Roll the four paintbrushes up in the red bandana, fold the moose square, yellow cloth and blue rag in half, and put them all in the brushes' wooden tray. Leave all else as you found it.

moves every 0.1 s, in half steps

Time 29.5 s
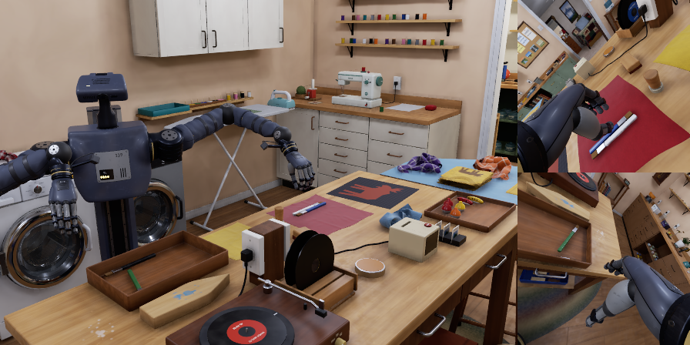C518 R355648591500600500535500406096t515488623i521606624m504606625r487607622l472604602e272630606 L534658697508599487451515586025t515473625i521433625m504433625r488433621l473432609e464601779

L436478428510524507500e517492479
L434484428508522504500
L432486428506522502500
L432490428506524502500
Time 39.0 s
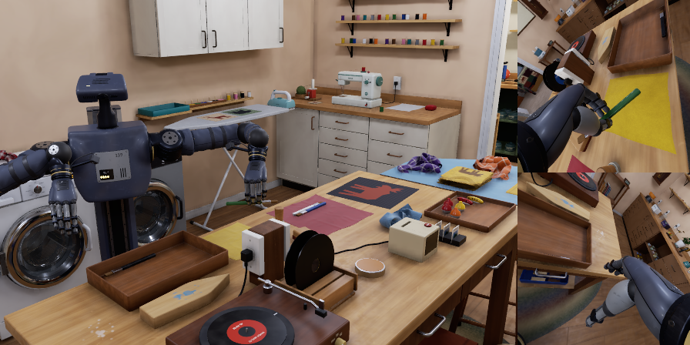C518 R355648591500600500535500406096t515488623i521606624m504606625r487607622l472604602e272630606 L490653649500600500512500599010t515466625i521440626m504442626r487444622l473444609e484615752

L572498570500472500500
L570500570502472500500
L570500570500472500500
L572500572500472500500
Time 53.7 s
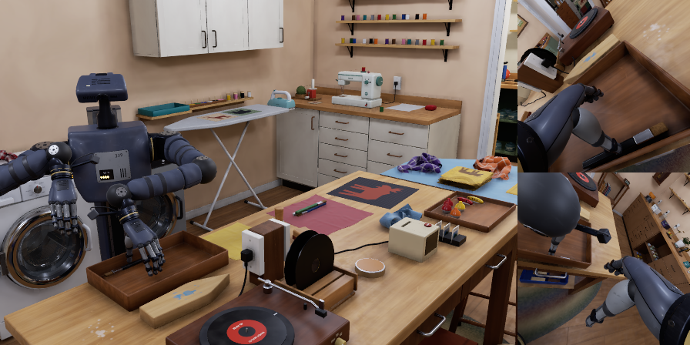C518 R355648591500600500535500406096t515488623i521606624m504606625r487607622l472604602e272630606 L407678579500600500426500568096t515512623i521394624m504394625r488393622l472396602e449626650

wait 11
L500502500
hold
L504502498
L506502494
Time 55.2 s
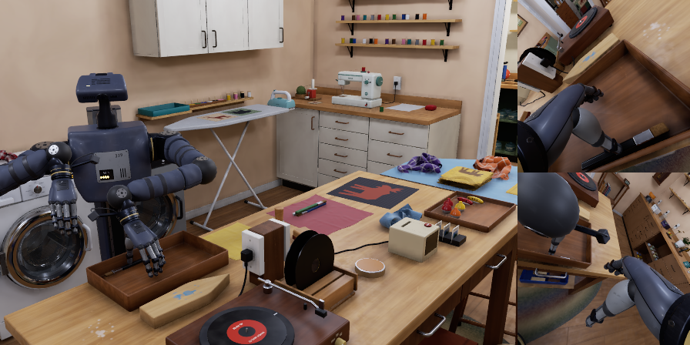C518 R355648591500600500535500406096t515488623i521606624m504606625r487607622l472604602e272630606 L407679579500600500426500568096t515513623i521394624m504394625r488393622l472396602e449626650

L511502491e500496500
L513500489e504492502
L515500487
L517500485t500498500
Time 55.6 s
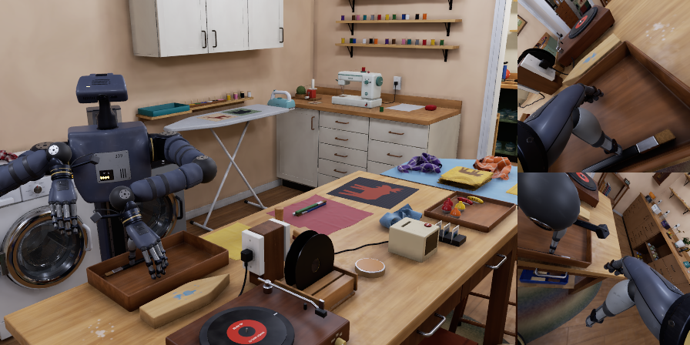C518 R355648591500600500535500406096t515488623i521606624m504606625r487607622l472604602e272631606 L410679576500600500426500567096t515513622i521394624m504394625r488393622l472396602e449625651

L517500483
L517500485t500499500
L515498487t500501500
L513498487
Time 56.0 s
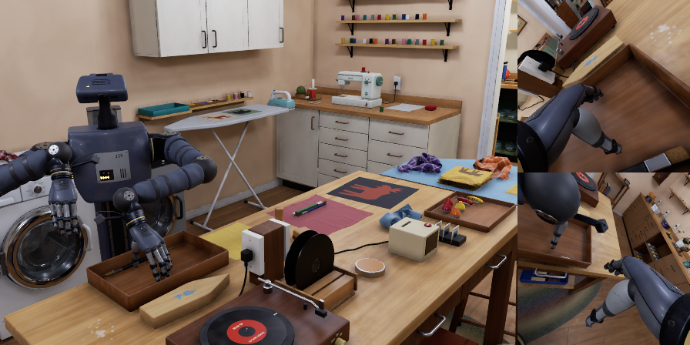C518 R355648591500600500535500406096t515488623i521606624m504606625r487607622l472604602e272630606 L413679574500600500426500568096t515512623i521394624m504394625r488393622l472396602e449626651

L513498489
L509500490
L506500492
L504500496
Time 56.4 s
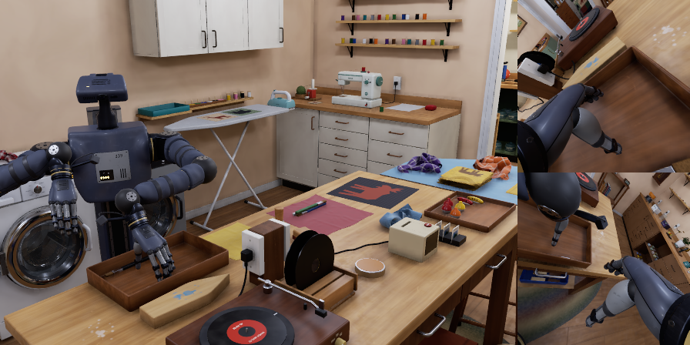C518 R355648591500600500535500406096t515488623i521606624m504606625r487607622l472604602e272630606 L416679571500600500426500567096t515512623i521394624m504394625r488393622l472396602e449626651

L502500498
hold
hold
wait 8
L498496504
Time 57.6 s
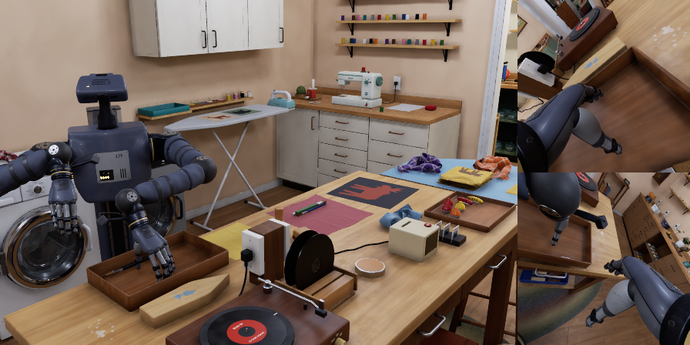C518 R355648591500600500535500406096t515488623i521606624m504606625r487607622l472604602e272630606 L416679571500600500426500568096t515512623i521394624m504394625r488393622l472396602e449626651

L491494510
L485492513
L483492517
L479494523
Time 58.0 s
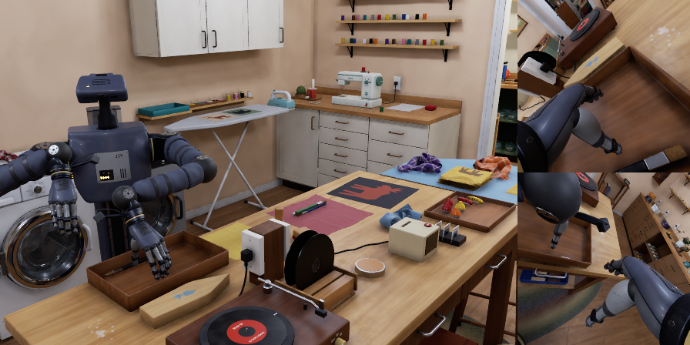C518 R355648591500600500535500406096t515488623i521606624m504606625r487607622l472604602e272630606 L412678574500600500426500568096t515512623i521394624m504394625r488393622l472396602e449625651

L477498525
L477500523e500492500
L477500521
L483502515
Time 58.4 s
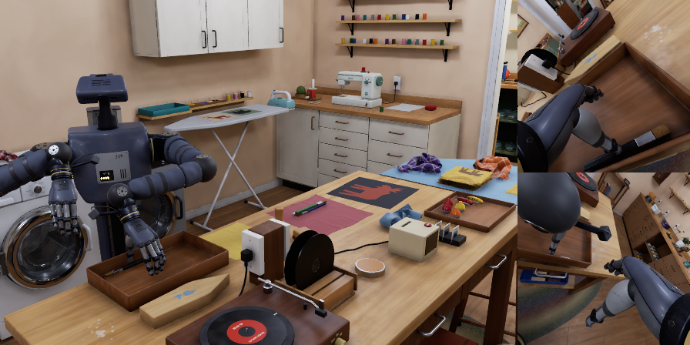C518 R355648591500600500535500406096t515488623i521606624m504606625r487607622l472604602e272631606 L408678579500600500426501567096t515512623i521394624m504394625r488393622l472396602e449624650

L487508511
L494512508
L498510502
L500506500
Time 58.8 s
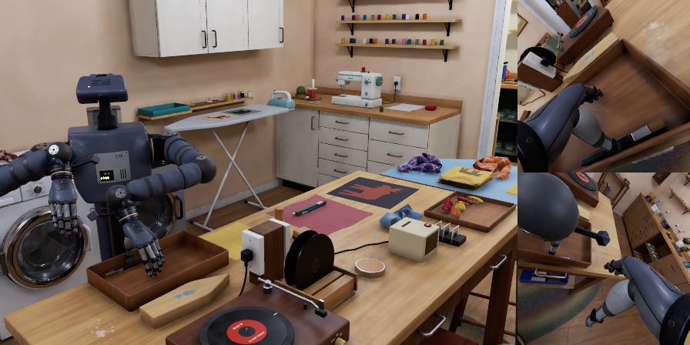C518 R355648591500600500535500406096t515488623i521606624m504606625r487607622l472604602e272631606 L406679580500600500426500567096t515512623i521394624m504394625r488393622l472396602e449625650

hold
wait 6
Lt500499499
hold
L500504500t500497500
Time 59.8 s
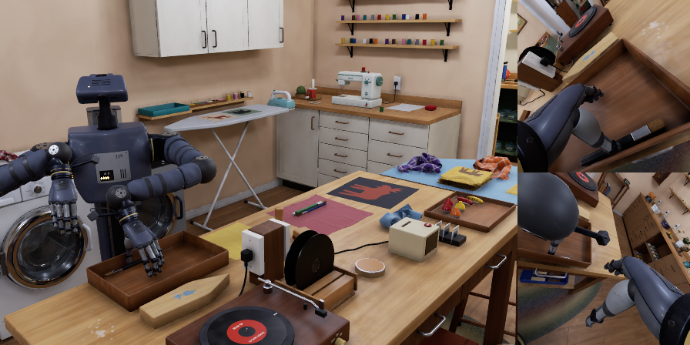C518 R355648591500600500535500406096t515488623i521606624m504606625r487607622l472604602e272631606 L406679580500600500426500567096t515512622i521394624m504394625r488393622l472396602e449626650

L502502498t500495502
L504502496
L508502492
L511504491
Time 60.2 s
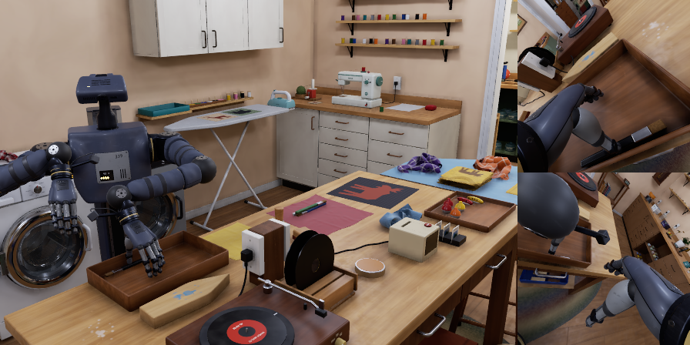C518 R355648592500600500535500406096t515488623i521606624m504606625r487607622l472604602e272631606 L407679579500600500426500568096t515511623i521394624m504394625r488393622l472396602e449626650

L513504489t500496501
L515504487t500497500
L517504487
L517502487t501496501
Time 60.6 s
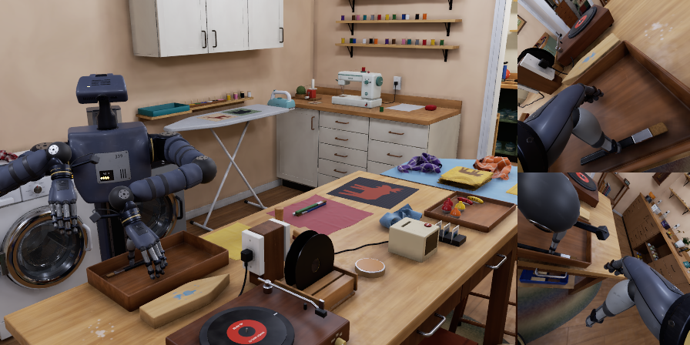C518 R355648592500600500535500406096t515488623i521606624m504606625r487607622l472604602e272631606 L409680577500600501426499568096t515511622i521394624m504394625r488393622l472396602e449626651

L517504485
L517504485
L515502487t501496501
L515502489
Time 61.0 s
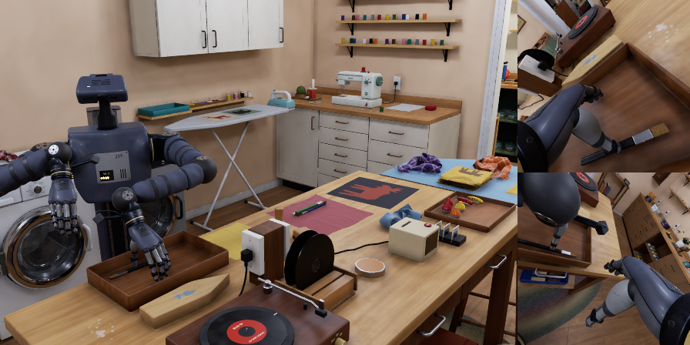C518 R355648592500600500535500406096t515488623i521606624m504606625r487607622l472604602e272631606 L412680574500600501426499568096t515512622i521394624m504394625r488393622l472396602e449626651

L513504489
L513504489
L510504493
L508504494
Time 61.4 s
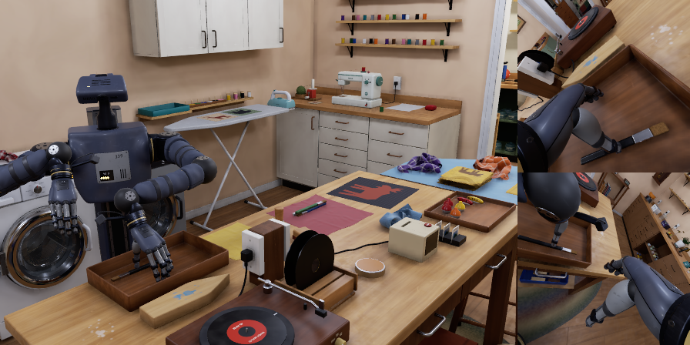C518 R355648592500600500535500406096t515488623i521606624m504606625r487607622l472604602e272631606 L414680573499600500426499568096t516511623i521394624m504394625r488393622l472396602e449626651

L508504494
L506504494
hold
hold
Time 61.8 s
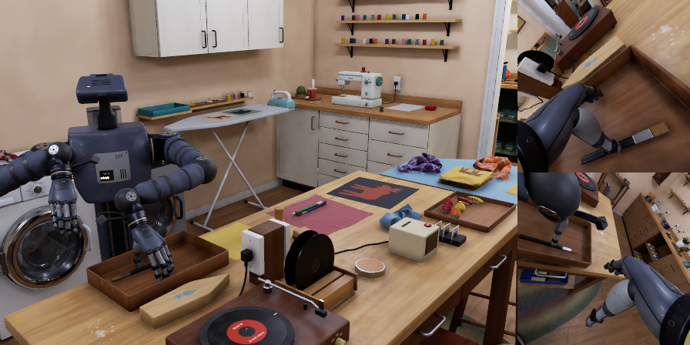C518 R355648592500600500535500406096t515488623i521606624m504606625r487607622l472604602e272631606 L415680572500600500426499568096t515511623i521394624m504394625r488393622l472396602e449626651

hold
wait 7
L502490500t500491503i500506501m500504500r500503500l500502501
L500480502t500492502i500517501m500512500r500511500l500509504
L498482502t499495501m500513500r500511500l500508504
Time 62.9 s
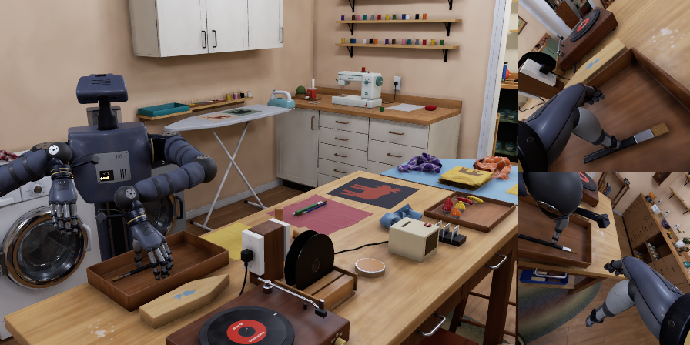C518 R355648591500600500535500406096t515488623i521606624m504606625r487607622l472604602e272631606 L415677572500600500426500568084t516503625i521407625m504403625r488401622l472402605e449625651

L498492504500502500500t499500500i500513500m500512500r500510499
L496496504i500513500m500512500r500511500l500508503
L496498506500502500500i500513500m500512500r500512500l500515503
L494498506500504500500i500512500m500512500r500512500l500518502
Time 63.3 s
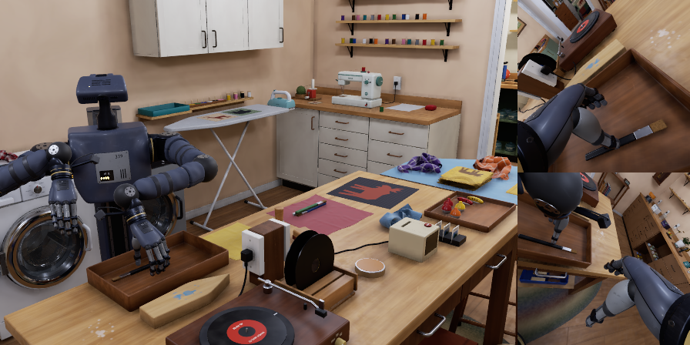C518 R355648591500600500535500406096t515488623i521606624m504606625r487607622l472604602e272631606 L414676573500600500427500569071t515504625i521421625m504416625r488414622l472412609e450625651

L494498508500504500500i500512500m500512500r500512500l500513500
L494496508498504500500t500501500i500504500m500512500r500512500l500511500e506490502
L493498510500506500500i500504500m500505500r500512500l500505500
L491498512500506500500i500503500m500505500r500505500l501505500
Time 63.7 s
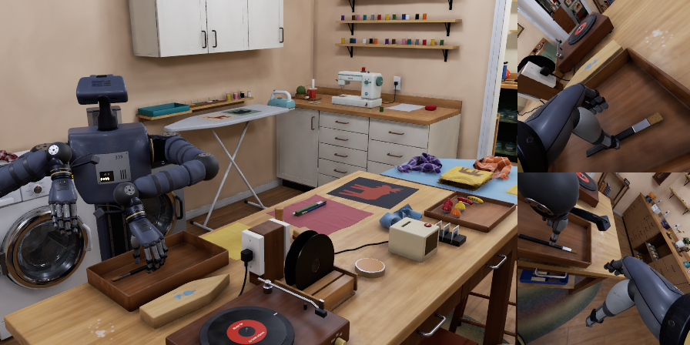C518 R355648591500600500535500406096t515488623i521606624m504606625r487607622l472604602e272631605 L413676575500600500430500571060t515505625i521430625m504430625r488429622l472428609e451623652

L489496511500506500500t500496501i500501500m500499500r500504500
L489498511500506500500t500488501i500504499m500502499
L489498511500506500500t500494499i500501500m500502500
L489500511500506500500t500493499
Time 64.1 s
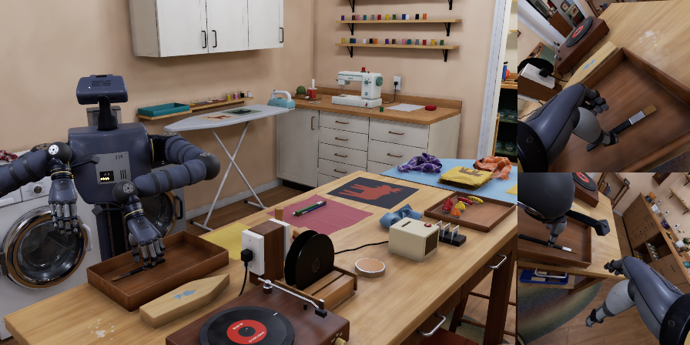C518 R355648591500600500535500406096t515488623i521606624m504606625r487607622l472604602e272631605 L410675577500600500434500575049t515497625i521434625m504432625r488433622l473431609e452623652

L489500511t500493499
L491500510500504500500t500489500
L491500510500506500500t500487500
L491502510t500485500
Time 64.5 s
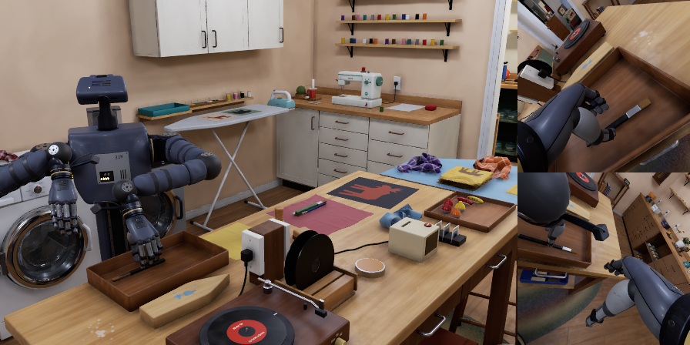C518 R355648591500600500535500406096t515488623i521606624m504606625r487607622l472604602e272631605 L408675580500600500436500577036t515484625i521434625m504433625r488433622l473431609e453623653

L492502508500502500500t500495500i500501500m500501500
L492502508500504500500t501489498i500505499m500503499
L494502508t500497500i500499500m501500500
L496502506500502500500t501491499i500503500m500501500
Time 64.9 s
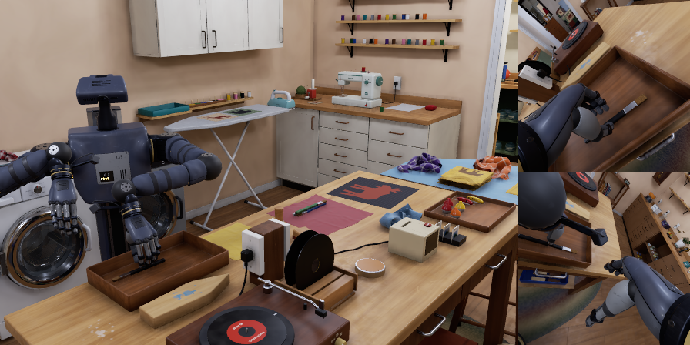C518 R355648591500600500535500406096t515488623i521606624m504606625r487607622l472604602e272631605 L406676581500600499438501578025t515474624i521435625m504434625r488433622l473431609e453624653

L496502504t500499501i500497501m500499501
L496502504502502500500
L496502504m500499500
Li500499500
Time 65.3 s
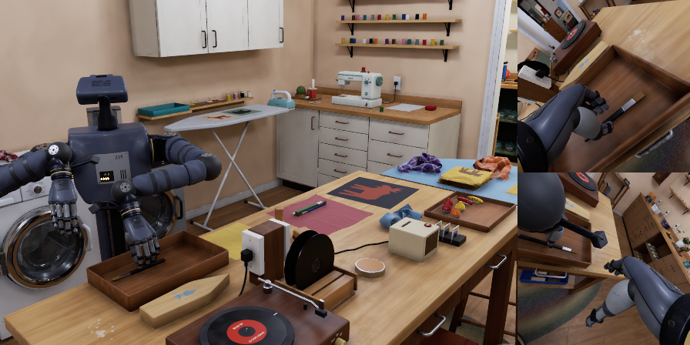C518 R355648591500600500535500406096t515488623i521606624m504606625r487607622l472604602e272631605 L405676582500600500439500579025t515473625i521433626m504434625r488433622l473431609e453624653

hold
hold
L500506502
L500512502
L500516500
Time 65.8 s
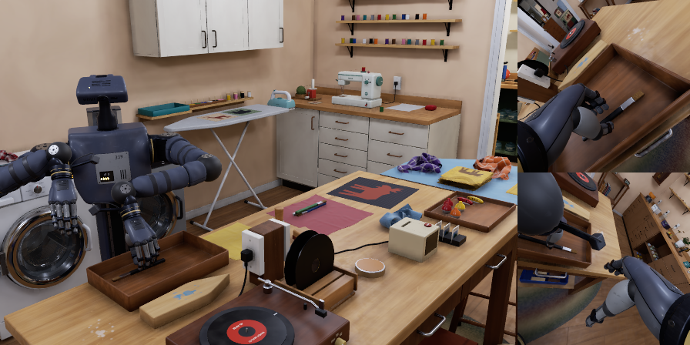C518 R355648591500600500535500406096t515488623i521606624m504606625r487607622l472604602e272631605 L405678582500600500439500579025t515473625i521433626m504433625r488433622l473431609e453625653

L500516500
L500514502
L500512502
L500506500
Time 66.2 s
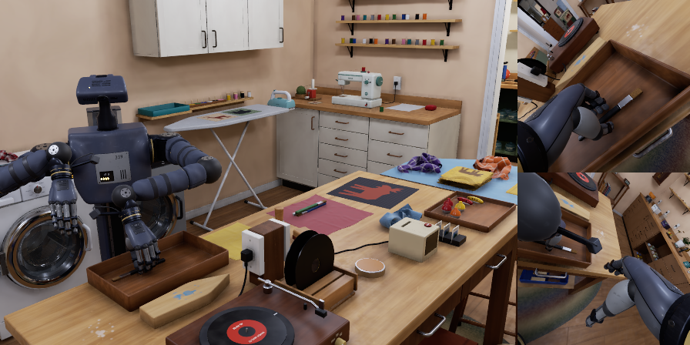C518 R355648591500600500535500406096t515488623i521606624m504606625r487607622l472604602e272631605 L405681582500600500439500579025t515473625i521433626m504433625r488433622l473431609e453627653

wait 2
Lt500494500i500506500m500505500r500505500l500505500
hold
Lt500494500i500506500m500505500r500505500l500505500
L500502500t500494500i500506500m500505500r500505500l500505500
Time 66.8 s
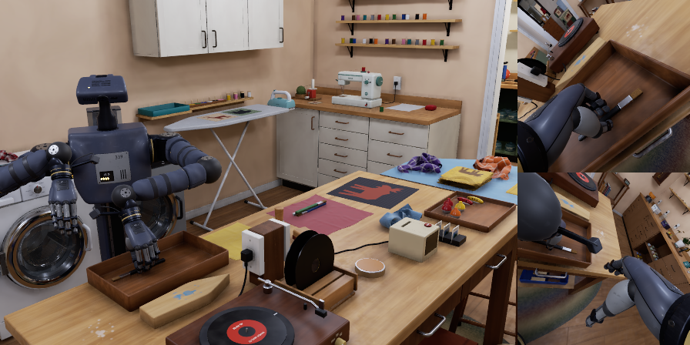C518 R355648591500600500535500406096t515488623i521606624m504606625r487607622l472604602e272631606 L405681582500600500439500579016t515469625i521439626m504438625r488438622l473436609e453627653

Lt500494500i500506500m500505500r500505500l500505500
Lt500498499i500502499m500505500r500505500l500505500
Lt500498499m500505500r500505500l500505500
Lt500491498i500505499m500500499r500506500l500506500
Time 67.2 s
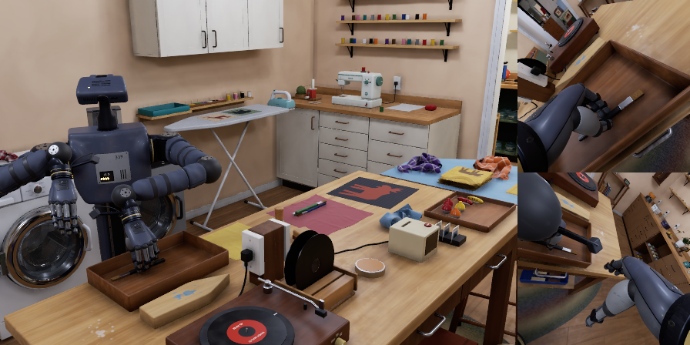C518 R355648591500600500535500406096t515488623i521606624m504606625r487607622l472604602e272631606 L405681582500600500439500579012t515469625i521441626m504443626r488444622l472442609e453627653

Lt501486497i499507499m500500499l500505500
Li499507498r500502499
Lt501486496m500502499r500504498
hold
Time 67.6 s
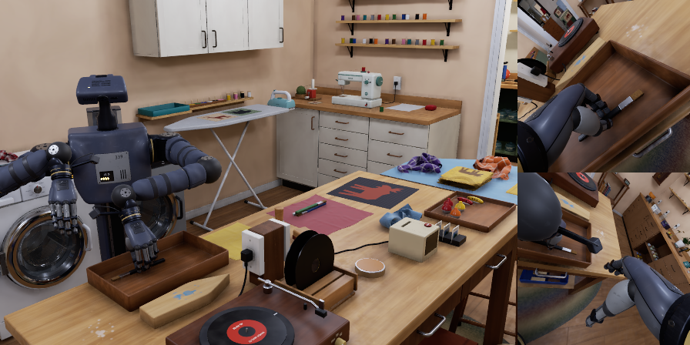C518 R355648591500600500535500406096t515488623i521606624m504606625r487607622l472604602e272631606 L405681582500600500439500579010t515468625i521442626m504442625r487445622l472447609e453627653

Lr500503499
Li500507498
hold
L502496500
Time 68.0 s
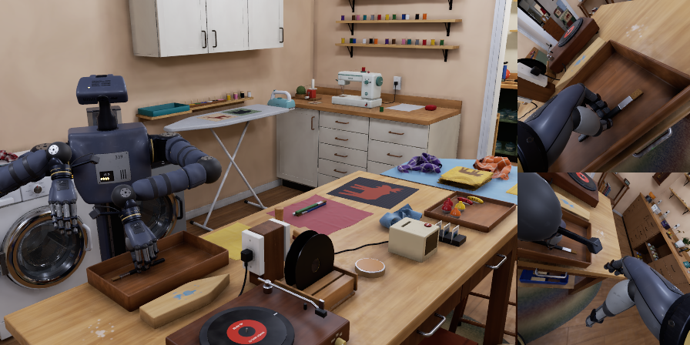C518 R355648591500600500535500406096t515488623i521606624m504606625r487607622l472604602e272631605 L405681582500600500439500579010t515467625i521442626m504443625r487445622l472447609e453627653

L502484500
L502466500e504478502
L504448500e506470502
L516440509t499488496r501504498e515468511
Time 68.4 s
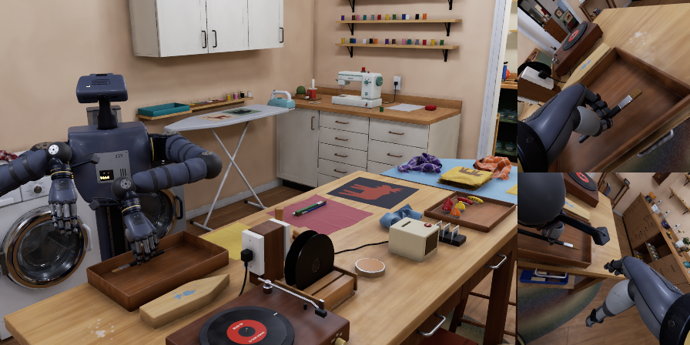C518 R355648591500600500535500406096t515488623i521606624m504606625r487607622l472604602e272630606 L406672582500600500439500579010t516467625i521441626m504443625r487446622l472447609e454622653

L533438522e533470524
L552442535e552470541
L565452548r500502499e561472553
L573464556500500500500
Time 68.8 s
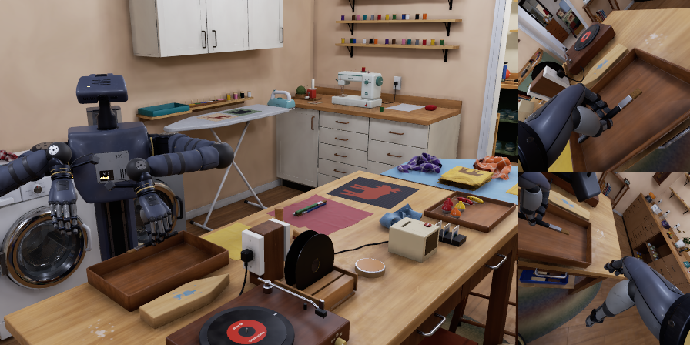C518 R355648591500600500535500406096t515488623i521606624m504606625r487607622l472604602e272631606 L416662590500600500439500579010t516467625i521441626m504443625r487446622l472447609e464616661

L577476560
L577486562500500500500
L575492564
L575492564500500498500e553496587
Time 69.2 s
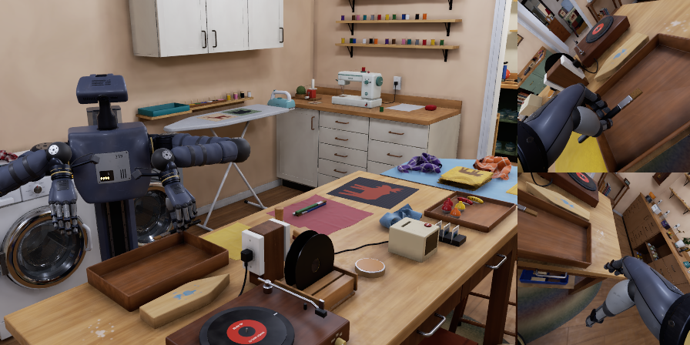C518 R355648591500600500535500406096t515488623i521606624m504606625r487607622l472604602e272631606 L435658605500600499439501579010t515467625i521441626m504443625r487446622l472447609e478616679

L575492564498500498500
L573492566
L573494566498500498500
L575496566
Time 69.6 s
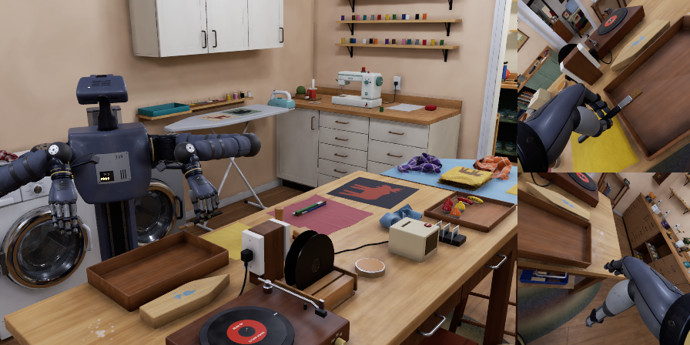C518 R355648591500600500535500406096t515488623i521606624m504606625r487607622l472604602e272631606 L452656620502600497439503579010t515467625i521441626m504443625r487446622l472447609e487617700

L574496568498500498500
L572496568498500498500e514504613
L573496566498500498500
L573496566498500498500
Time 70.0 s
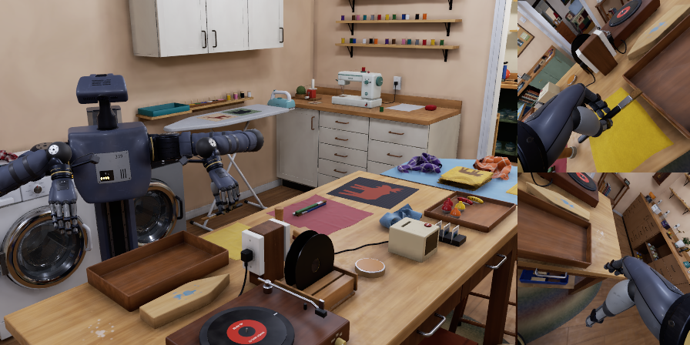C518 R355648591500600500535500406096t515488623i521606624m504606625r487607622l472604602e272631606 L468655635503600495439506579010t515467625i521441626m504443625r487446622l472447609e490619725

L572498568498500498500
L574496568496500496500t498488497m500501500r501503498
L572496568
L572498568498500498500
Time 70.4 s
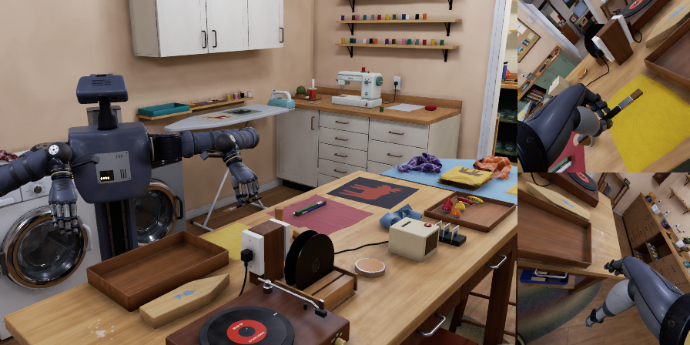C518 R355648591500600500535500406096t515488623i521606624m504606625r487607622l472604602e272631606 L484655650505600493439509579010t515467625i521441626m504443625r487446621l472447609e486622749

L573498566496500498500
L572498568496500496500r500502499
L572498568496500496500e458514570
L572500568496498498500e458518564
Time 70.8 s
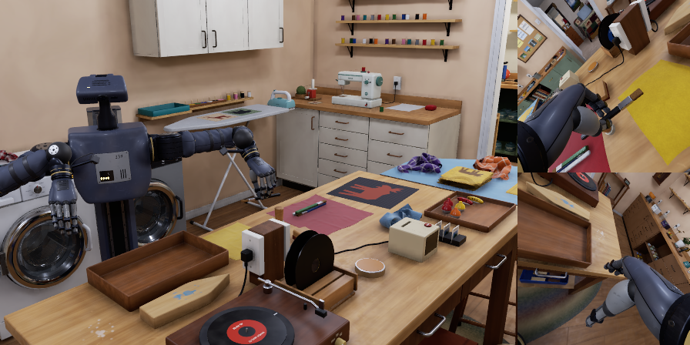C518 R355648591500600500535500406096t515488623i521606624m504606625r487607622l472604602e272631606 L501654666508599490440513579010t514467625i521442626m504442626r487446621l472447609e477624767

L573500566496498498500i499508497m500503498r501501500e461514556
L575502566496500496500e463510546
L574504568496500496500e466512538
L572506568496500496500
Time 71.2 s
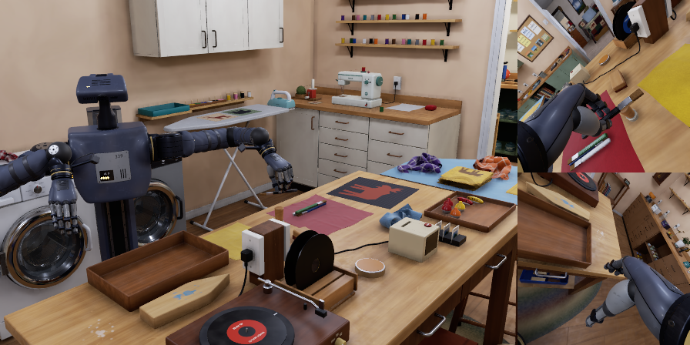C518 R355648591500600500535500406096t515488623i521606624m504606625r487607622l472604602e272631606 L517655681510599487440517578010t514467625i521442626m503442625r488446621l472447609e468627778

L571512566496500496500t501488497i500507498
L571516566496500494500
L571518566496500494500e481516517
L567524564496500494500e487520509
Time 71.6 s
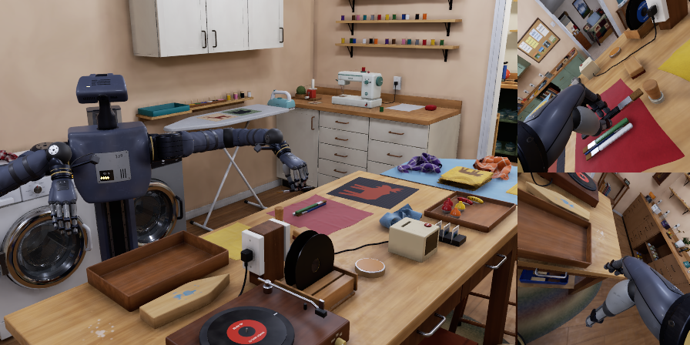C518 R355648591500600500535500406096t515488623i521606624m504606625r487607622l472604602e272631606 L533659695514598484440521577010t514467625i521442626m503442625r488446621l472447609e463629783

L561528555496500494500e492518506
L550536545496500494500
L534546532
L521550519500500496500
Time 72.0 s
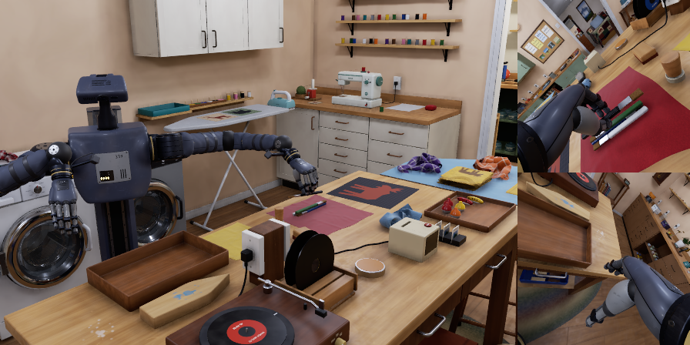C518 R355648591500600500535500406096t515488623i521606624m504606625r487607622l472604602e272631606 L543668704517597482441525577010t514467625i521442626m503442625r488446621l472447609e461633784

L512546509t502488497
L506538504
L502528502
L500518500
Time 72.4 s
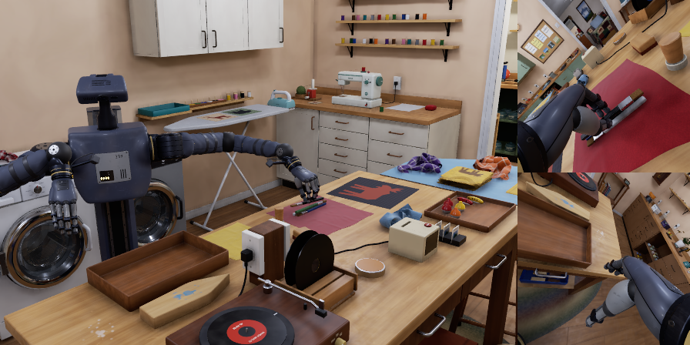C518 R355648591500600500535500406096t515488623i521606624m504606625r487607622l472604602e272631606 L544675705518597482442525577010t515467625i521442626m503442625r488447621l472447609e461634784

Lt501488496i500508497r499499500
hold
hold
hold
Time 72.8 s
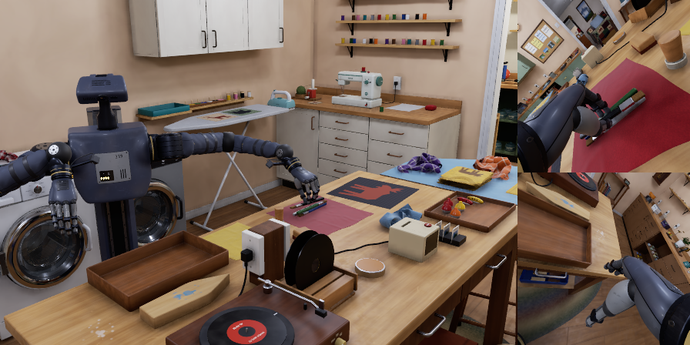C518 R355648591500600500535500406096t515488623i521606624m504606625r487607622l472604602e272631606 L544676705518597482442525577010t514467625i522442626m503442625r487446621l472447609e461634784

hold
hold
hold
hold
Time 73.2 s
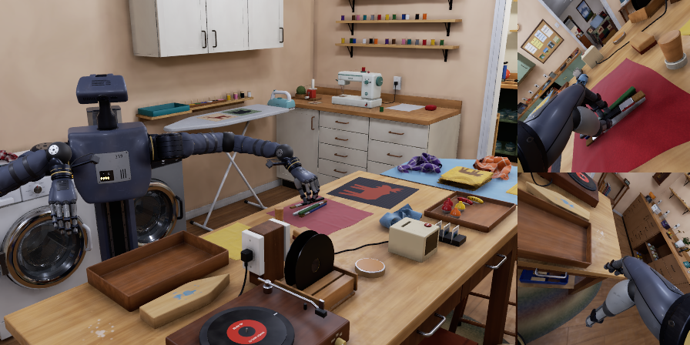C518 R355648591500600500535500406096t515488623i521606624m504606625r487607622l472604602e272631606 L544676705518597482442525577010t514467625i522442626m503442625r487446621l472447609e461634784

hold
hold
hold
Lt503487497
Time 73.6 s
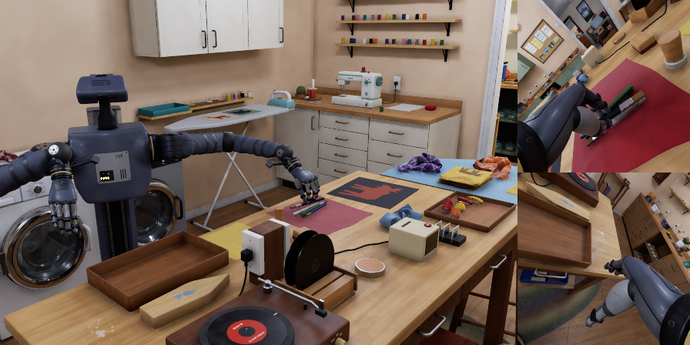C518 R355648591500600500535500406096t515488623i521606624m504606625r487607622l472604602e272631606 L544676705518597482442525577010t514467625i522442626m503442625r487446621l472447609e461634784

hold
hold
L500502500498498502500
L500504500498494502500
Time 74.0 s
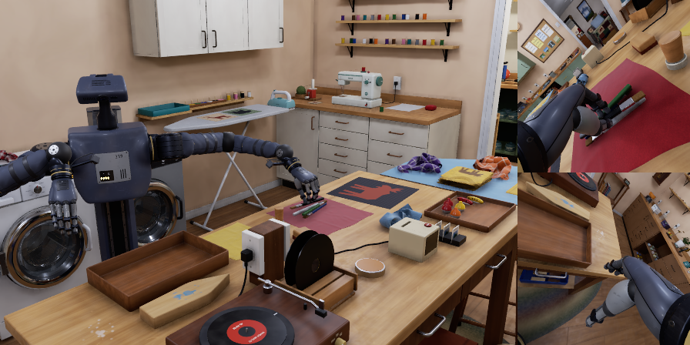C518 R355648591500600500535500406096t515488623i521606624m504606625r487607622l472604602e272631606 L544676705518597482441526576010t515467625i522442626m503442625r487446621l472447609e461634784

L500504502498492502500
L500504500498492502500
L500502498498492502500t500493497i499504499
L500502500498494500500
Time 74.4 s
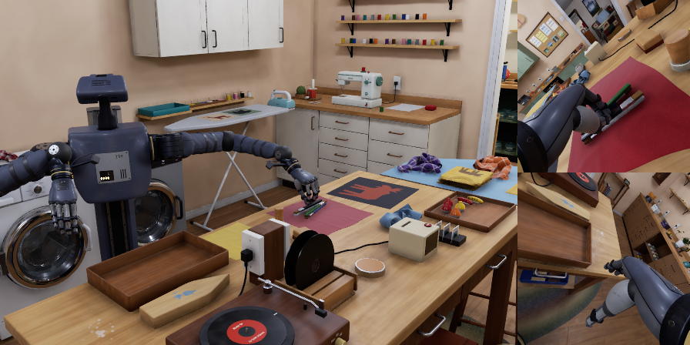C518 R355648591500600500535500406096t515488623i521606624m504606625r487607622l472604602e272631606 L544677705518597481436526572000t516458623i521447624m504444624r487446621l472447609e461633784

Lt499500501i500502501m500503501r500503501
L500500500500498500500
Li500503500m500503501r500503500
Li500502499m501500500
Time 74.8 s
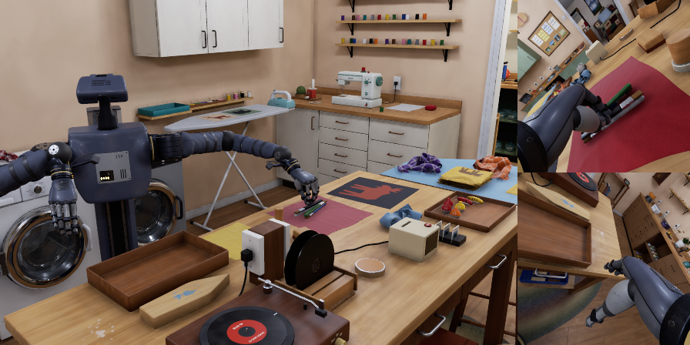C518 R355648591500600500535500406096t515488623i521606624m504606625r487607622l472604602e272631606 L544677705518597481435526571000t515459625i521448626m504448625r487449622l472447609e461633784

L500500500t500493498i500505499m500501500
Li500504499r500499500l500499500
Lt500501499i500498500m500496500r500494500l499494500
Lt500511500i500491500m500489500r501493499l500490500
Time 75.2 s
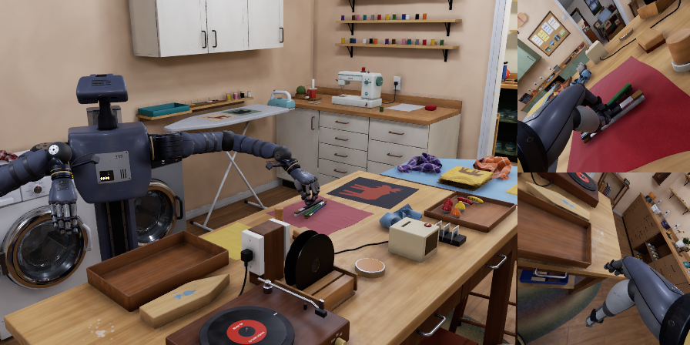C518 R355648591500600500535500406096t515488623i521606624m504606625r487607622l472604602e272631606 L544677705518597481435526571000t515459624i521447626m504445625r487446621l472443609e461633784

Lt500514500i500486500m500488500r501489500l500488500
Li500487500m500491500r500491500l500491500
Lt500506500i499493499r499492501l500494500
hold
